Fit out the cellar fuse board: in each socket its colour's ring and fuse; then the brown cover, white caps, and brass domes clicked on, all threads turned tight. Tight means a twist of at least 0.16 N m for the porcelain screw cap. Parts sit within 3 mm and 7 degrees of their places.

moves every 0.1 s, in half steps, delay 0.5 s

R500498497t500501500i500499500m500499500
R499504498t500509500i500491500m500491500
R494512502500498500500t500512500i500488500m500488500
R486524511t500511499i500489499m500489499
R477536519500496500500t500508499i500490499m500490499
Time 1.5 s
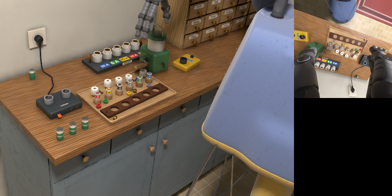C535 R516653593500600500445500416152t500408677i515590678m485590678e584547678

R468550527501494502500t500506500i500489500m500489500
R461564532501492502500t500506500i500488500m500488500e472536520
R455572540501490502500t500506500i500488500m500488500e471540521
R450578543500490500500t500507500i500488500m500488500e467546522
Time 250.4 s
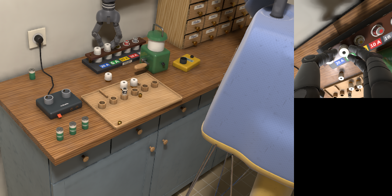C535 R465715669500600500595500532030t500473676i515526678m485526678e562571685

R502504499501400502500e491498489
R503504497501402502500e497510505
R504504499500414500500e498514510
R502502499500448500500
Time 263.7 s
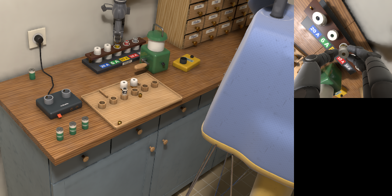C535 R478710678500600500499500600024t500476676i515522678m485522678e575567691

R500506497e495530519
R500508497e495532519
R500508497e497530518
R502508496e498530517
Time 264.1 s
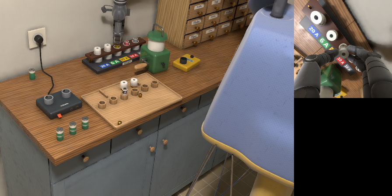C535 R478712679500600500499500600024t500476676i515522678m485522678e575571694

R502506496e498530517
R500504497e498530517
R502504499e498530517
R502506499e497530515
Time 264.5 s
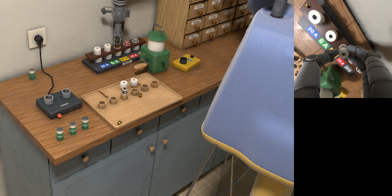C535 R477714679500600500499500600024t500476676i515522678m485522678e575576698

R500496497e496502498
R500496497
hold
hold
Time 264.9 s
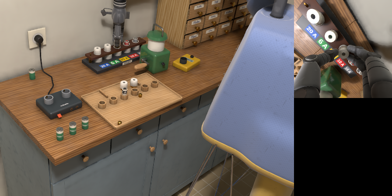C535 R477716678500600500499500600023t500476676i515521678m485522677e576582702

hold
hold
R500498497500526500500t500513496i500491497m500491497e502540524
R502498499500556500500t500516494i500488496m500488496
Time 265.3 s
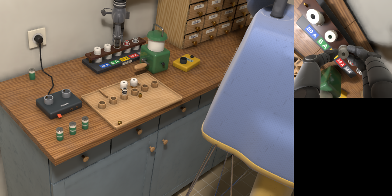C535 R477716678500600500499500600024t500475676i515521678m485522677e576582702

R502498499500582500500t500516494m500487496
R502498499500596500500
R500498497499598498500t500517494
R500498497499594498500e500528513
R502498499500594500500e499514506
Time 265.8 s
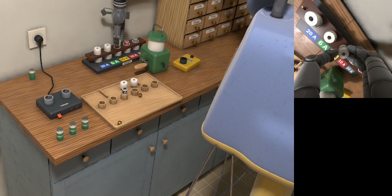C535 R477716678500600500511500599023t500476676i515521678m485522677e576584703

R502498499500598500500
R502498499500600500500
R502498499500602500500e500530513
R502498499500602500500
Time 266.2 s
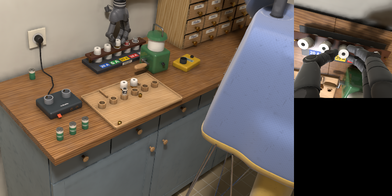C535 R477716679500600500575500566023t500476676i515521677m485521677e577593708

R502498499499602498500
R502498499499602498500e498528510
R502498499500602500500
R503498497500602500500
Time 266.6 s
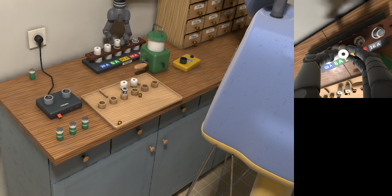C535 R477716679500600500600500510023t500476676i515521677m485521677e577596710

R503498497500602500500e499528508
R502498496499602498500
R502498496500602500500
R500498497500604500500e498524507
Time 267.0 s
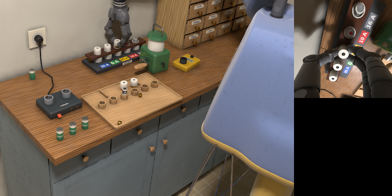C535 R477716679500600500580500440023t500476676i515521677m485521678e577601712

R503498497499604498500
R502498496499600498500
R500498497500568500500
R500498497500530500500
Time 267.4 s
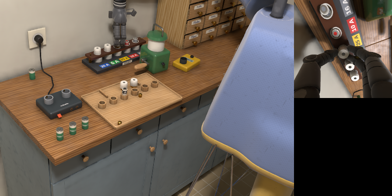C535 R477716679500600500519500402023t500476676i515521677m485521678e578606714

hold
hold
R502494499500494500500t500514495i500490497m500490497e499486496
R502492499500484500500t500506498i500496499m500496499e501468492
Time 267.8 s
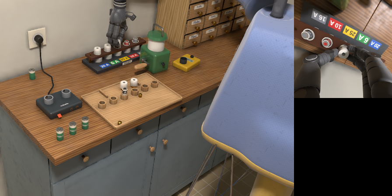C535 R478716679500600500449500414023t500476676i515521678m485521678e578610715

R502488499501456502500t500499500i500500499m500501500e500458487
R500486497501426502500t500498500i500501500m500501500e501464489
R500486497501408502500t500498500i500501500m500501500e498470488
R500488497502402499500
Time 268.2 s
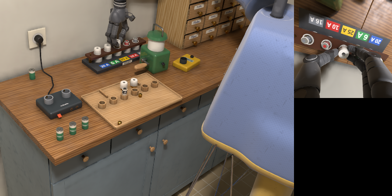C535 R478716679500600500444500417023t500476676i515521678m485521678e578611716

R497492497502400499500i500500499
R497494497500400500500t500501500m500500499
R500496497500400500500t500501500i500502500m500501500e498480491
R500496497501400502500t500499500m500502500
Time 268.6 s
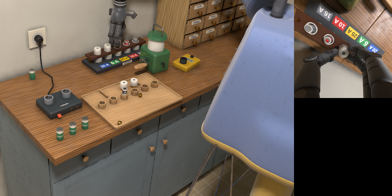C535 R477715679500600500479500402027t500474676i515524678m485524678e578604713

R499494496501398502500t500499500e495476488
R499496493501398502500
R501498494500400500500
R501498494500404500500
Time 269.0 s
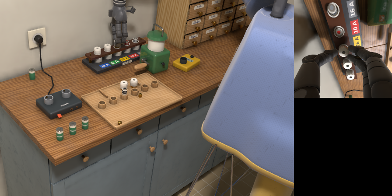C535 R477714679500600500549500413027t500474676i515524677m485524678e578599711

R500498497501408502500
R501496494501408502500
R502496496501406502500
R502496496500402500500
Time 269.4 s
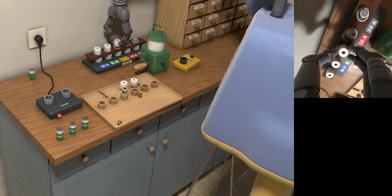C535 R477714679500600500597500477030t500473676i515525678m485525678e577592708

R502502496500398500500
R502504496501394502500e490478482
R502506496501394502500
R502504496501400502500
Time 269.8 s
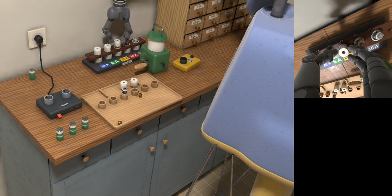C535 R477714679500600500594500535030t500473676i515525678m485525678e577589706

R502502496500434500500
R502498499500472500500
R500498497
hold
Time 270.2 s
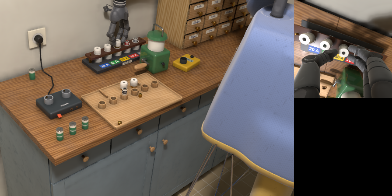C535 R477715678500600500545500589030t500473676i515525678m485526678e576584703

hold
hold
R500496497500508500500t500504500i500495500m500495500
R500498497500516500500e501524514
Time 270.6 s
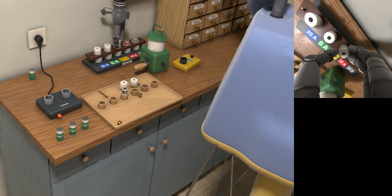C535 R477715678500600500507500600030t500473676i515525678m485526678e575581701

R500498497500532500500t500504500i500495500m500495500e502542524
R502498499500550500500t500503499i500497499m500497499
R500498497500572500500t500509496i500493497m500493497
R500498497502590499500t500516493i500489495m500488495
R499498498499600498500t500517493i500488495m500488495
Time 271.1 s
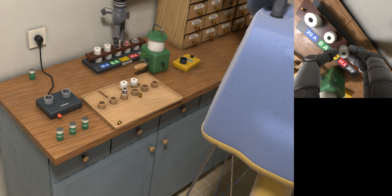C535 R477716678500600500509500600028t500474676i515525678m485525678e575581701

R499496498499602498500i500487496m500487496e499532514
R502496499500598500500e498518507
R502496499500592500500t500516494e497510503
R502496499500590500500i500488496
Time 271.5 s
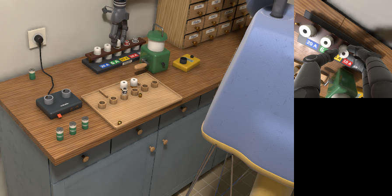C535 R477716678499600500542501591025t500475676i515522678m485523678e577588706

R502496499499594498500
R502496499499598498500e496530511
R502496499500600500500
R502496499500602500500
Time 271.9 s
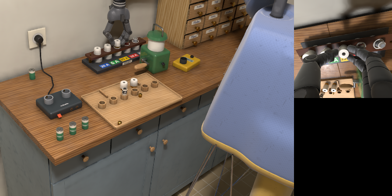C535 R477716679500600500594500533023t500476676i515522677m485522678e577593708

R502496499500602500500e502528512
R502496499499600498500
R503496497500600500500
R503496497500602500500e499526508
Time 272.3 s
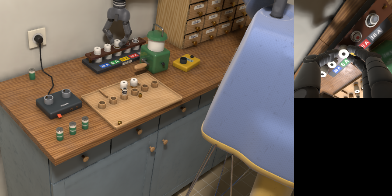C535 R477716679500600500594500465023t500476676i515522677m485522678e577598711

R503496497499602498500
R503496497499600498500
R503496497500600500500e502524509
R503496497500600500500
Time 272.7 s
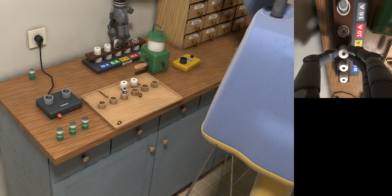C535 R477716679500600500555500416023t500477676i515522677m485522678e578602712

R502496496500600500500e499520506
R502498496500598500500e498506501
R502496496500596500500
R502496496500594500500e500502500
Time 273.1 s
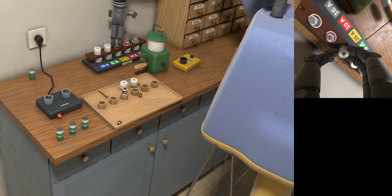C535 R478716679500600500485500401023t500477676i515522677m485522678e578607714

R502496496497592500500e498486494
R502496496500592500500
R500496497500596500500e500510503
R500496497500596500500
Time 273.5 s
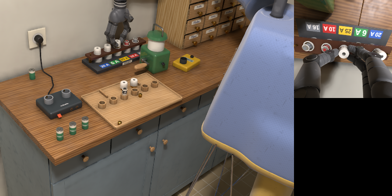C535 R478716679500600500423500436023t500477676i515522677m485522678e578610715

R500496497500564500500
R500496497500526500500
hold
R502496499
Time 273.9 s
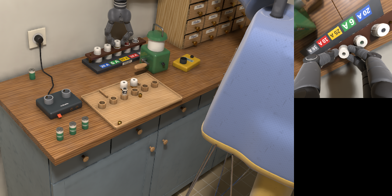C535 R478716679500600500400500498023t500477676i515522678m485522678e578608715

Rt500512496i500490497m500489496
R502496499500496500500t500505499i500496499m500496499e500490497
R502496499500488500500t500499500i500501500m500501500e499476493
R502492499501458502500t500498500i500502500m500502500e498464488
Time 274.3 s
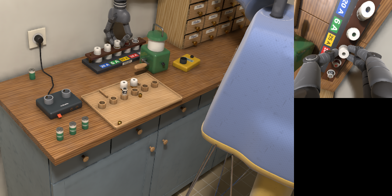C535 R478716678500600500410500543023t500477676i515522678m485522678e578611715

R502490499501426502500m500502500e498466488
R502490499500408500500e498470488
R502490499500402500500e497476490
R500490497501400502500t500501500e498478491
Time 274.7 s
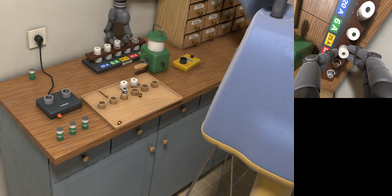C535 R478716679500600500409500541024t500476676i515522678m485522678e578610715

R500492497501400502500e498480491
R500496497501400502500t500501500i500501500m500501500e493480488
R499496498502402499500t500499500
R499494498503402500500t500498500
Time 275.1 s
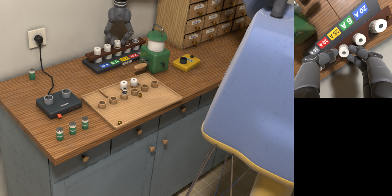C535 R478715679500600500401500489028t500474676i515525678m485524678e578602713

R499498498501402502500e497482490
R500498497500404500500
R497496497500406500500e495492494
R497496497500404500500
